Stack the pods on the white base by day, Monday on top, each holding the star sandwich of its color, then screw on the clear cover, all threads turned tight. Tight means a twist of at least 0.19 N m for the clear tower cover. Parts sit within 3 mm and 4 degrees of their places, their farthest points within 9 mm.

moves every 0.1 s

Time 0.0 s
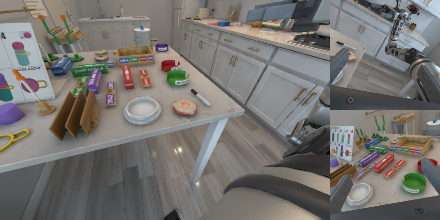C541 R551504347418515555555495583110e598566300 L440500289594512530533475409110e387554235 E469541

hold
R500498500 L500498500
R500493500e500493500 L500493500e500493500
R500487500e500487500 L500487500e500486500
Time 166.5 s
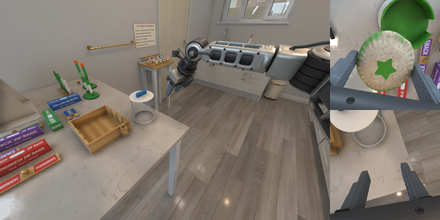C535 R506565377467588535572500569050e585520309 L326558268499600501439499579084e372525215 E483536

B560503560
B554503554
B546502546
B536501536
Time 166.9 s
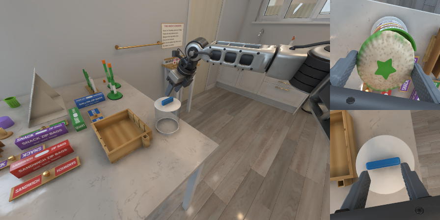C535 R506565377467588534573500569050e584519311 L327558268500600500439499579084e372525215 E483536

R501500499 L501499500 B524501524
R502499498 L501499500 B512500512
R503499498 L501499500
hold
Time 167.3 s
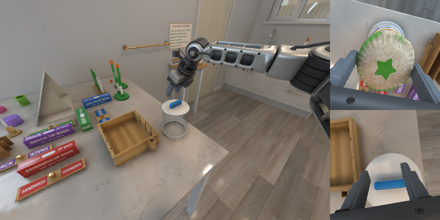C535 R507565377467588535573500569050e582520314 L327558269499600500439499579084e371525216 E483536

hold
R499500500
hold
hold
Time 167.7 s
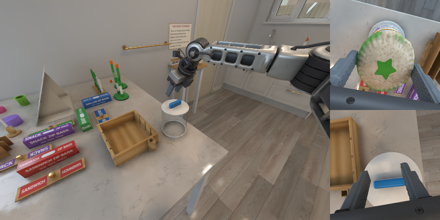C535 R506565377467588535573500569050e582520314 L327558269499600500439499579084e371525216 E483536

R500500500500499500500 L501501501
R500500499499495499500 L504509507
R500501499498491498500 L507520513
R501501499497486496500 L509530517
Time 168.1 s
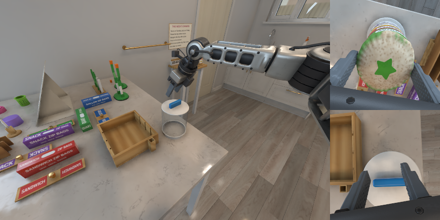C535 R506565377466589531568500574050e581520315 L328562272499600500439499579084e371526216 E483536

R501501498496483495500 L509536518
R501500497496482495500 L507533513500500499500
R501501497497482495500 L503526505
R501501498498482495500 L501514501500500500500
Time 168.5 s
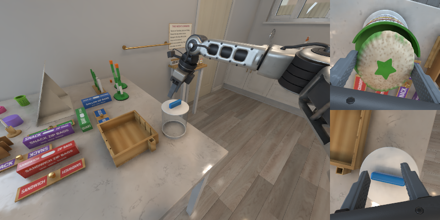C535 R507565376466593516543500590050e577521316 L331577277500600500439500579084e371529217 E483536

R502500498498483495500
R502500498498483494500 L500500500
R502501498498482494500
R502501498499482494500
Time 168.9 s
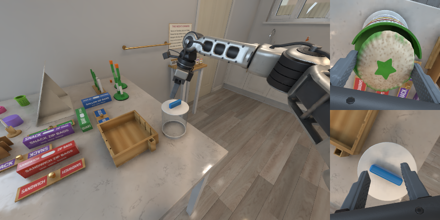C535 R508565375471595506522500598050e572521318 L331577277500600500439500579084e371530217 E483536

R502500499499482494500
R502500499500482494500
R502501499500482494500
R503501499501482494500
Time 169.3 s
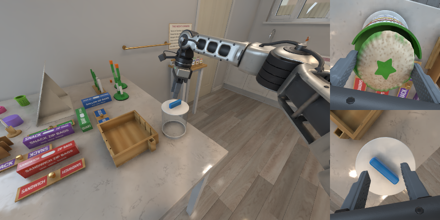C535 R508566374479598499495500600050e566520320 L331577277500600500439500579084e371530217 E483536

R503500499501483494500
R503500500501483494500
R502500500501482494500
R503500500502482494500
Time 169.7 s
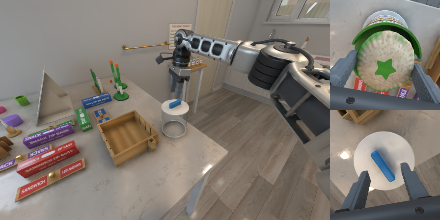C535 R510566374490599496466500594050e561520320 L331577277500600500439500579084e371529217 E483536

R503500500503482495500
R502500501503483495500
R502500501503483495500
R501500500502485496500
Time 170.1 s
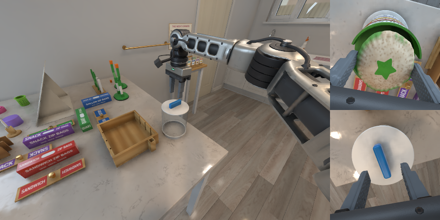C535 R511566374498600498443500582050e558519320 L331577277500600500439500579084e371529217 E483536

R502500500502489497500
hold
R501500500501499499500
hold
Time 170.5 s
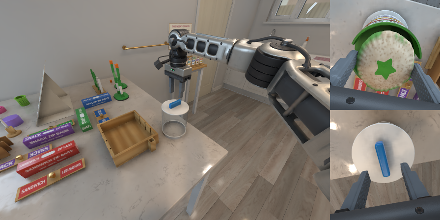C535 R511566374500600500437500578050e558518320 L331577277500600500439500579084e371529217 E483536

R500500500500500500500
L500501500
L500505501
L500511501
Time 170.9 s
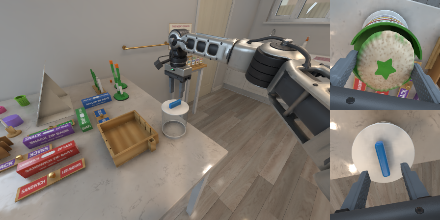C535 R511566374500600500437500578050e558518320 L331579277500600500439500579084e371530217 E483536

L500515500
L500516500
L500515500
L500513500
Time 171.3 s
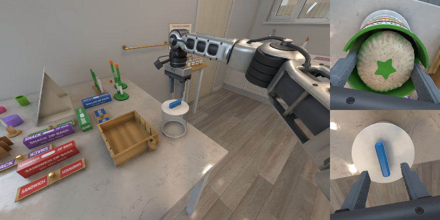C535 R511566374500600500437500578050e558518320 L331585277500600500439500579084e371531217 E483536

L500508500
hold
hold
hold
L500500500500500500522
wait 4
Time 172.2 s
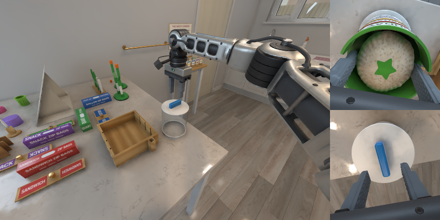C535 R511566374500600500437500578050e558518320 L331587277500600500439500579084e371532217 E483536

hold
hold
hold
R499506499 L500492500
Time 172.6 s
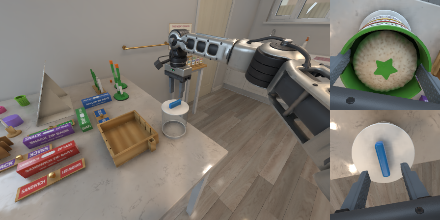C535 R511566374500600500437500578050e558518320 L331587277500600500439500579106e371532217 E483536

R499517497500499500500 L500477500
R499524497 L502468502499503501500
R500523498500499500500 L507469506498510503500
R500521499 L512477510497516505500
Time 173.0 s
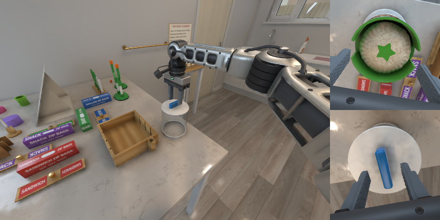C535 R511575373500600500436500577050e560522321 L333574279497600498447500585106e371529218 E483536

R500519500 L517485515496518506500
R500514500 L520492518497518507500
R500506501 L522497520497518507500
R500501500500500500460 L522500520498518507500e501496506
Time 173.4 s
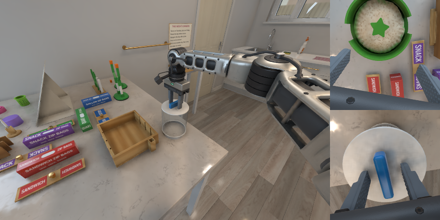C535 R511580373500600500436500577050e560525321 L341571287486599496472500596106e371528221 E483536

R500500500500500500460e500495499 L522501520498518506500
R500500500500500500460e499496500 L521501520499517506500
R499500500500500500485 L522501521499517507500
L522502521500518507500
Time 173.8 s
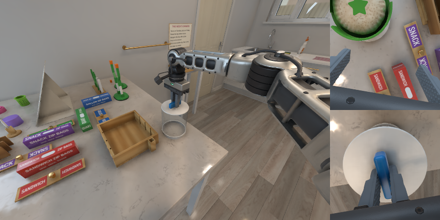C535 R511580373500600500436500577016e560524321 L351572296475597499497500600106e371527224 E483536

R500499500 L522501522500518507500
L522501521501517507500
L523501521501518507500
L522501522502518506500
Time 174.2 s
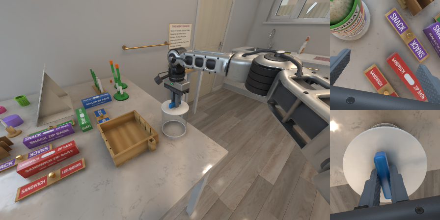C535 R511580373500600500436500577016e560524321 L360572305466594508524500597106e372527228 E483536

L522501522502518506500
R500500500 L523500522503518506500
L523500522503517507500
L521500520503516506500
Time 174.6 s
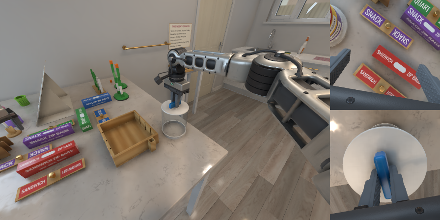C535 R511580373500600500436500577016e560524321 L370572314460589522548500588106e373527232 E483536

L517501517503513504500
L511501511502509502500e501498503
L505500505e501496502
hold
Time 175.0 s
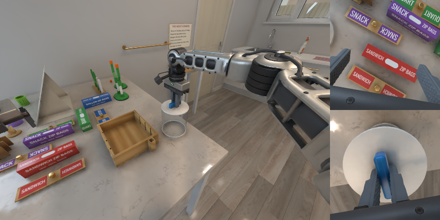C535 R511580373500600500436500577016e560524321 L374573318461588528558500582106e374526234 E483536

hold
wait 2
R500484500
R502468499
R510457495
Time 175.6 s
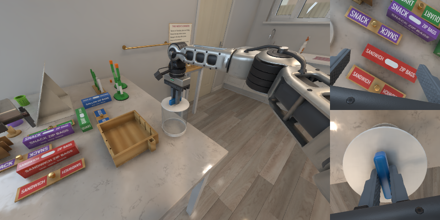C535 R511574373500600500436500577016e560521320 L374572318461588528557500582106e374526234 E483536

R520455490
R530456485
R536461481
R539465480
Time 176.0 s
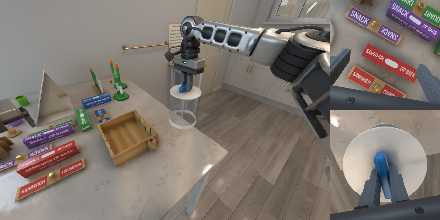C535 R523555367500600500436500577016e572513316 L374572318461588528557500582106e374526234 E483536

R539466480
R540466479
R540466479e530485479
R540466479e528480475
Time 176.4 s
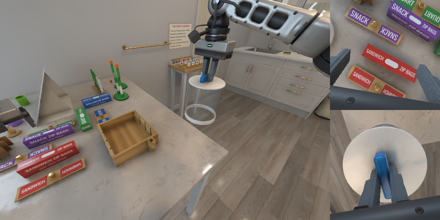C535 R540541359500600500436500577016e586509308 L374572318461588528557500582106e374526234 E483536

R538467480e524479474
R533473483e519482476
R525479488e513485481
R513488494e506491489 L500500500
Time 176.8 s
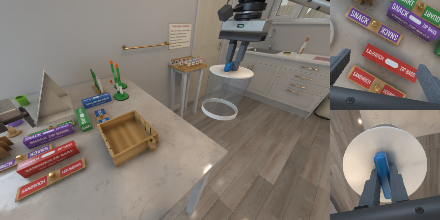C535 R554529351500600500436500577016e595501299 L374572318461588528557500582106e374526234 E483536

R504496498
hold
hold
B499500501
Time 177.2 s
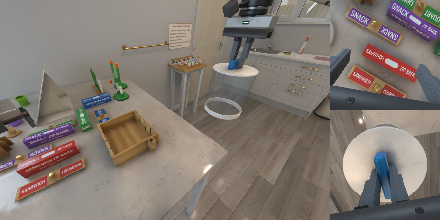C535 R555528351500600500436500577016e595500298 L374573318461588528557500582106e374526234 E483536

B493500506
B483500516
B471499529
R499498497 L499499497 B460499541
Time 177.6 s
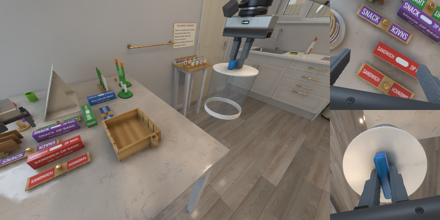C535 R555528351500600499436501577016e595500297 L374573318461588527557500582106e374526234 E483536

L499499497 B450498550
R499499499 B443497557
B438496563
L501499499 B435496567
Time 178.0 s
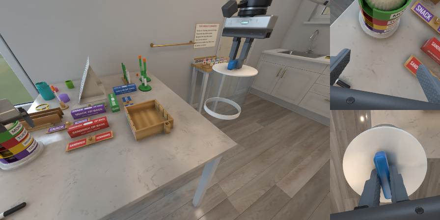C535 R554528351500600500436501577016e595500298 L374573318461588528557500582106e374526234 E483536

R500499500 B434496567
B436496565
B440496561
B446497555
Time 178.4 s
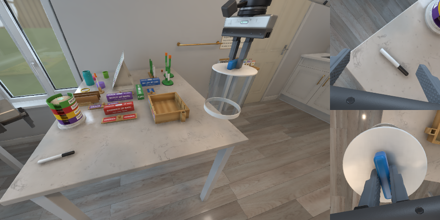C535 R554528351500600500436500577016e595500298 L374572318461588528557499582106e374526234 E483536

R501501501 B455498546
B465499536
L500501502 B476499525
R501501502 B487500513
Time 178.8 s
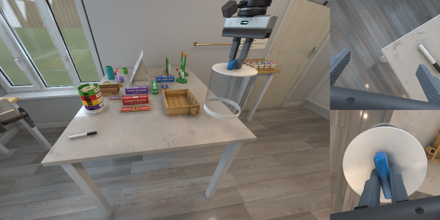C535 R554528351500600500436500577016e595500298 L374572318461588528557499582106e374526232 E483535

R502500501 L501501503
R501500501
hold
hold
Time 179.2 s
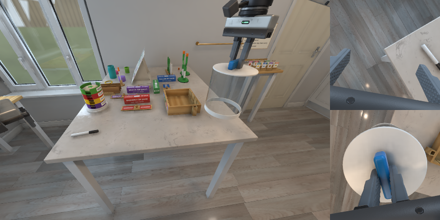C535 R555528351500600500436500577016e595500297 L374573318461588528557500582106e374526234 E483536

hold
hold
hold
B501500501
B504500506
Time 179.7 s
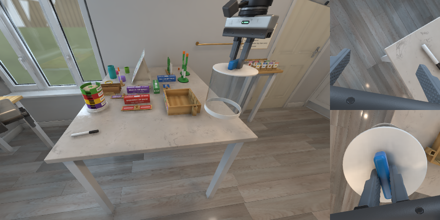C535 R555528351500600500436500577016e595500298 L374573318461588528557500582106e374526234 E483536

B510500516
B517500527
L498501500 B525501537
R498500502 B531502547
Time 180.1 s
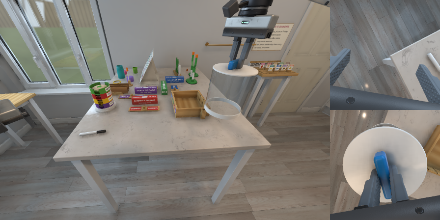C535 R555528351500600500436500577016e595500298 L374572318461588528557500582106e373526234 E483536

B536502556
L499501500 B540502563
R499500500 B545502569
B548503575
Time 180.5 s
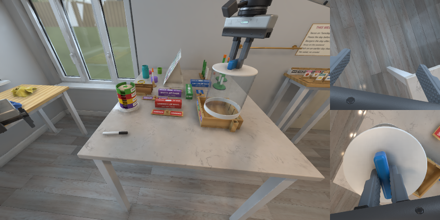C535 R554528351500600500436500577016e595500298 L374572318461588528557500582106e373526234 E483536

L499501500 B550504578
B551504580
B552504581
B551504580
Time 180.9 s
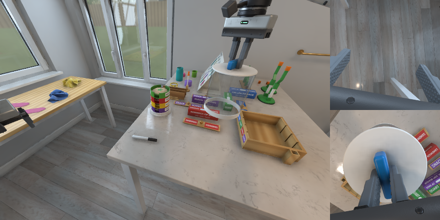C535 R554528351500600500436500577016e595500298 L374573318461588528557500582106e373526234 E483536

B550504577
B547503573
B543503568
B539502561
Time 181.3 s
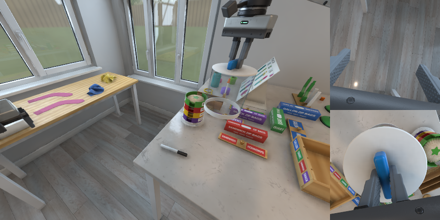C535 R554528351500600499436501577016e595500298 L374573318461588528557500582106e373526233 E483536

B534502553
B528501544
R501499499 L501499500 B522501534
L501499500 B516500524
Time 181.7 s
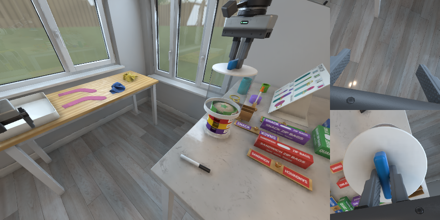C535 R554528351500600500436501577016e595500298 L374573318461588528557500582106e374526234 E483536

R502499499 B509500514
R502499498 L501500500
hold
hold
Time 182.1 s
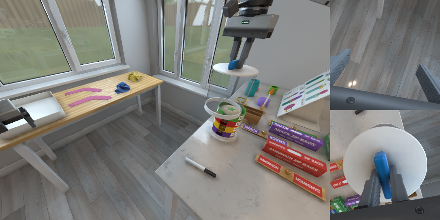C535 R555528351500600500436500577016e595500298 L374573318461588528557500582106e374526234 E483536

hold
L500500501
hold
hold
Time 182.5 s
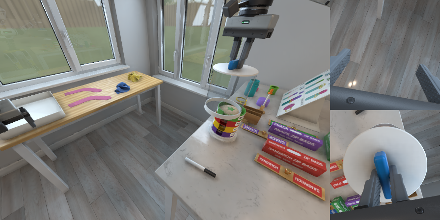C535 R555528351500600500436500577016e595500298 L374573318461588528557500582106e374526234 E483536

hold
hold
R505500504500495500500
R511501509500490500500
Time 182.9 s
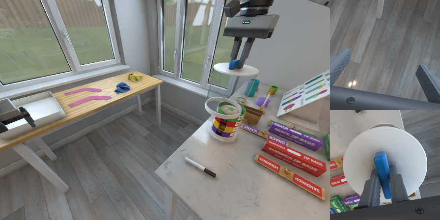C535 R556528352500600500432500574016e595500298 L374573318461588528557500582106e374526234 E483536

R516502514500486500500
R519502516500484500500
R520502517500482500500
R519502516500482500500
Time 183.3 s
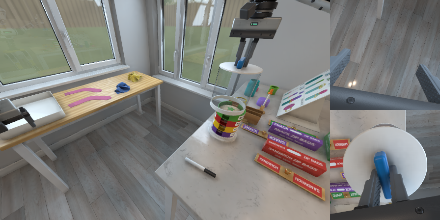C535 R564529359500600499416500555016e595502299 L374573318461588528557500582106e374526234 E483536

R519502517500482500500
R519502517501482500500
R520503517501482500500
R519504516500482500500
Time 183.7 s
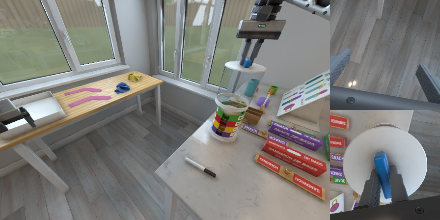C535 R573531366500600500405500531016e592503302 L374573318461588528557500582106e374526234 E483536

R514506512500485499500
R508507508500489499500
R504505503500494500500
hold
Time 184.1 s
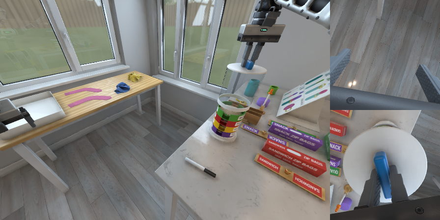C535 R576533369500600500402500518016e591504304 L374573318461588528557500582106e374526234 E483536

R500500500
hold
R500500500
R500505499
R500510498
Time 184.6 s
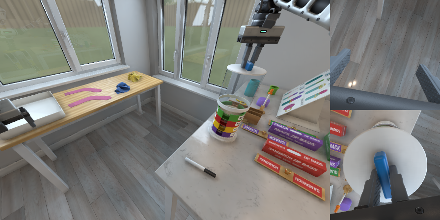C535 R576534369500600500402500518016e592505303 L374573318461588528557500582106e374526234 E483536

R501513499
R500513500
R500514500
R500517500501500500500
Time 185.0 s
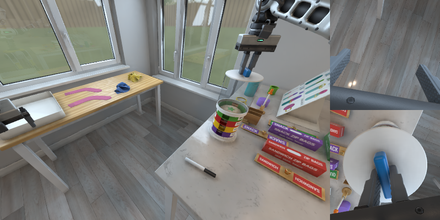C535 R576541369500600500402500518016e594507303 L374573318461588528557500582106e374526234 E483536

R500525500e509507496
R500534500
R499538500
R500540500
